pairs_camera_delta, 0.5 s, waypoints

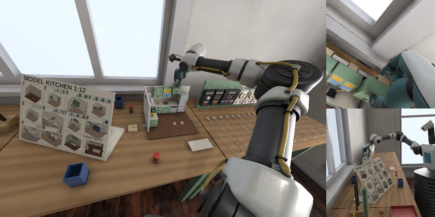R 85 -153 678, -12 78 61, -22 -62 76, 21, tips 15 22 124, 16 71 125, 6 45 63, -10 42 56, -22 42 51. Base. Head -45 30. Camera 503, 13 -79 -61

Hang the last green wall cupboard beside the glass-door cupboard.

position x=-3 y=+8 z=+15 rotation rx=+0.4 ry=+0.1 rz=+0.0 grip=-15 thumb thumb_x=+1 thumb_y=+15 thumb_z=-3 index index_x=+1 index_y=-14 index_z=-3 middle middle_x=+0 middle_y=+0 middle_z=+0 ring ring_x=+0 ring_y=+0 ring_z=+1 little little_x=+0 little_y=+0 little_z=+0 | base forward=+0 left=+0 turn_left=+0.0
